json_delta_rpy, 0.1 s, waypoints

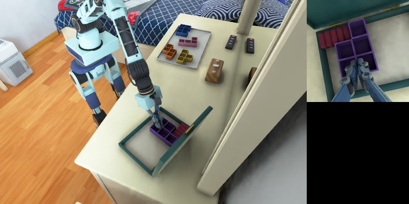R 720 -104 51, 37 2 -93, 4 -100 -1, 3. Base. Camera 1042 -460 765, -46 46 -76, 71 70 -1

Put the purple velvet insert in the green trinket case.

{"arm": {"position": {"x": 1.1, "y": 1.1, "z": -8.0}, "rotation": {"roll": 0.0, "pitch": -0.1, "yaw": 0.0}, "grip": 0.00}, "base": {"forward": -0.2, "left": 0.0, "turn_left": 0.0}}
